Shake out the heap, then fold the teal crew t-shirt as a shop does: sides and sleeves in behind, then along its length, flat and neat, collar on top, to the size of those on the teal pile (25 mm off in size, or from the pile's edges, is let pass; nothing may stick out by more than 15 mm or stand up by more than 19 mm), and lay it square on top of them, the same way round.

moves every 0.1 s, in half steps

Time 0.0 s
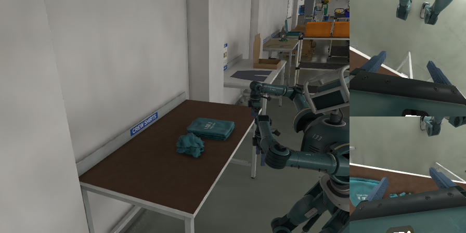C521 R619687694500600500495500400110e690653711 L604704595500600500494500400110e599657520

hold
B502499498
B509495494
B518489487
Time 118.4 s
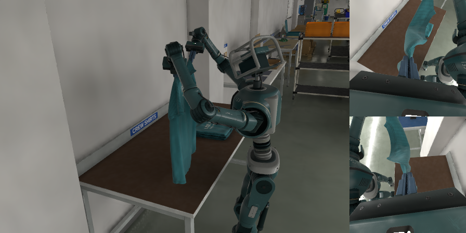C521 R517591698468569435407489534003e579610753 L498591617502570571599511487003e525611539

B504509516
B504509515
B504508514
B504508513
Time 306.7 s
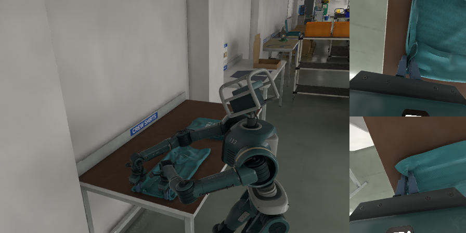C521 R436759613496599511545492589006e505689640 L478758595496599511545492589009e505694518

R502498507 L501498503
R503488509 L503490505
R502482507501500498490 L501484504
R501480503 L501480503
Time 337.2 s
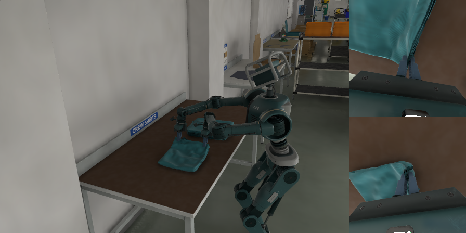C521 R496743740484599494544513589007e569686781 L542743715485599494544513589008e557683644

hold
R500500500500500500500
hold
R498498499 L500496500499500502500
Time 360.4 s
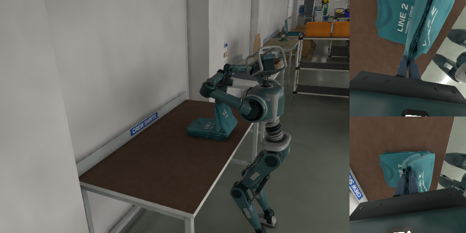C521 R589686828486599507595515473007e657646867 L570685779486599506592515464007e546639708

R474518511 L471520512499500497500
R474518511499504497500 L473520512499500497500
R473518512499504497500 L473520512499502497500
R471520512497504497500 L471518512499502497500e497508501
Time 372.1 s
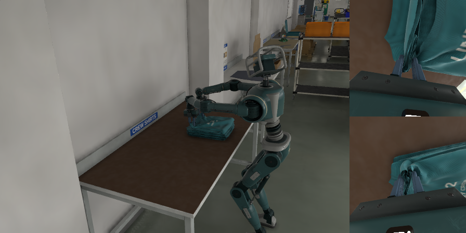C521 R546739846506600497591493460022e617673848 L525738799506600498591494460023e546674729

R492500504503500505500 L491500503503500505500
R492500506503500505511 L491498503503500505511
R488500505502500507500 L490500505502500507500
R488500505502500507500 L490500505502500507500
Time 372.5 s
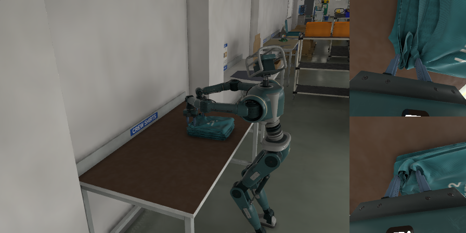C521 R544739847503600499591497460042e617673849 L523738799503600499591497460042e545673729

hold
hold
hold
hold
R495500503502500501500 L495500503502500501500
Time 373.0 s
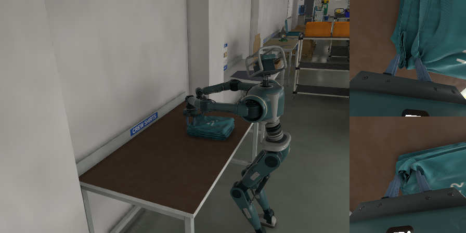C521 R543739848500600500592500460042e617673849 L522738800500600500591500460042e545673729

R490500505501500503500 L491500503501500503500
R488500505501500503500 L489500503
R490500505501500503500 L490500505501500503500
R490500505501500503500 L490500505501500503500
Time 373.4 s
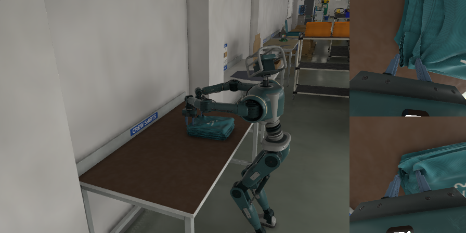C521 R541739849499600501592501460042e616673848 L520738801499600501592501460042e546673730

R490500505 L490500505
R490502505501500503500 L488498505501500503500
R490502505 L489498503
hold
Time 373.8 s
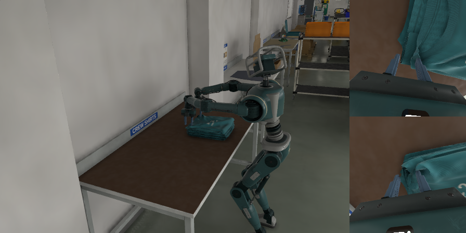C521 R539740850497600501591503460042e615674846 L517738802497600501591503460042e546673731

hold
hold
hold
R503500499500500500495 L502502501500500500495
R503502497500500500490 L504504499500500500489
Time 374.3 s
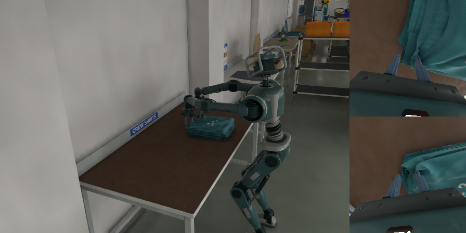C521 R539740850497600501592503460033e615674846 L518738802497600502591503460035e546673731

R505502497 L505504497
R507502498500500500494 L506504495500500500495
R507502498 L505504497
R505504497500500500497 L505504497500500500497
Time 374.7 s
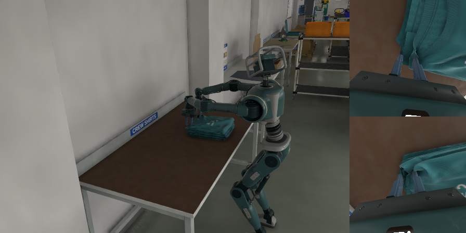C521 R540740849497600501592503460023e616673847 L519739801497600502591503460023e546673730

R503506499 L505506497
R503508499500500500496 L505510497500500500496
R505508497 L504510499
R505508497 L503508499
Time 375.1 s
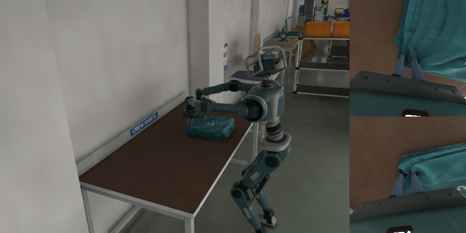C521 R541742849497600502592503460019e617674848 L520741801497600501591503460019e546674729

hold
R500502500 L500502500
hold
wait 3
R501500498500500500504 L500502500
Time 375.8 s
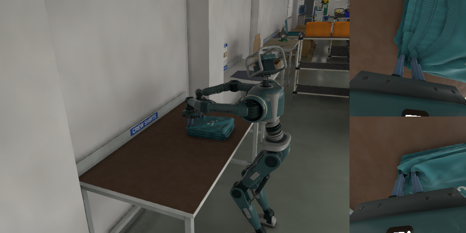C521 R541742849497600502591503460019e617674848 L520741801497600502591503460019e546674729

R502500494500500500507
R502498494 L500504500
R502498494
R501502498 L500504500
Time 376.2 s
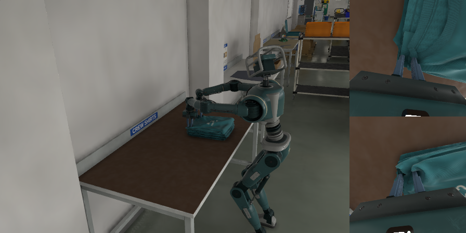C521 R541742847497600502592503460026e617674849 L520741801497600502591503460019e546675729

R500508500 L500506500
R500510500 L500506500
R500508500 L500506500
R500506500
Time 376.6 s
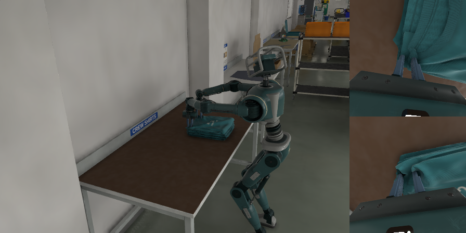C521 R541743847497600502591503460026e617675849 L520742801497600502591503460019e546675729

hold
hold
hold
R503502499500500500496 L503506499500500500497
R503502497500500500490 L503506499500500500493
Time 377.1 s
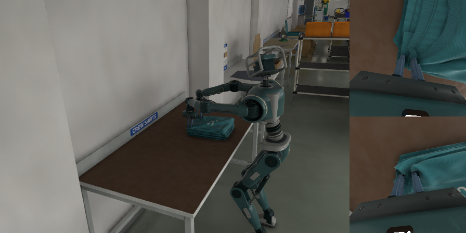C521 R542743847497600502592503460018e617675849 L520742801497600502591503460014e546675729

R504502499 L503506497
R503502499500500500497 L503506499499500502497
R503502499 L503504499
R504502499500500500497 L501504498500500500497
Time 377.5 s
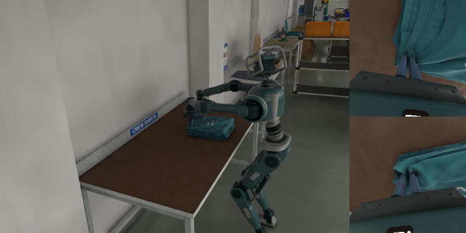C521 R543743847497600502592503460010e618675849 L521742800497600502591504459005e545675729

R505502497 L503506499
R505502497500500500497 L503504499500500500504
R504502499 L503504497
R504500499500500500495 L503504497500500500495
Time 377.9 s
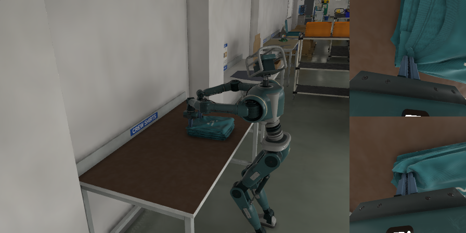C521 R543743846497600502592503460004e619674850 L521742800497600502591504459003e545675728

R505500497 L505504497
Re501494503
R502502501 Le500496500
hold
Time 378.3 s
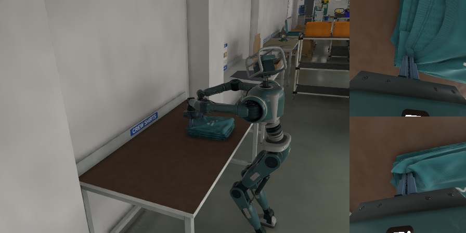C521 R544743846497600502592503460002e619673851 L522742800497600502591504459002e545675727

hold
hold
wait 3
R500498500 L502502501
R498496499 L500498500
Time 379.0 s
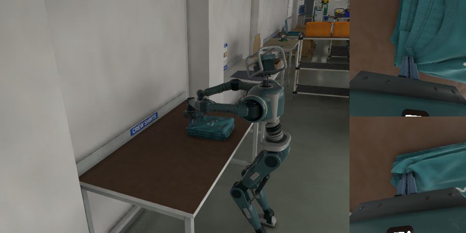C521 R544743846497600502592503460002e619673851 L522742800497600502591504459002e545674728

R497494501 L500496500
R497494501 L497494501
R493494502499500502500 L495494503
R490496505 L492496504501500503500
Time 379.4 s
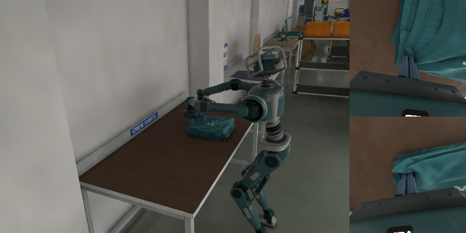C521 R544742846497600502592504460002e619672851 L521741800497600502591503459002e545673728

R489498507501502504500 L490498505501500504500
R490500505 L490498505
R489498507501500503500 L490498505501500503500
R487498507501500503500 L490500505501500503500
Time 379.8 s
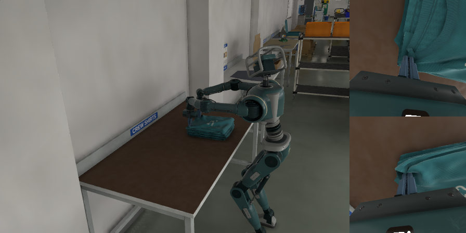C521 R541741848495600502591506459002e618672850 L520740801495600502591506459002e545673729

R492500504501500503500 L493500502
hold
hold
hold
hold
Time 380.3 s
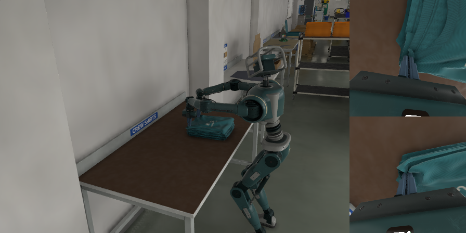C521 R540741848494600503591507460002e618672850 L519740801494600503591506459002e546673730

R494500505501500503500 L495500503501500503500
R491498508 L492500504
R489498507501500503500 L492500506501500504500
R489500507501500503500 L492500506501500504500
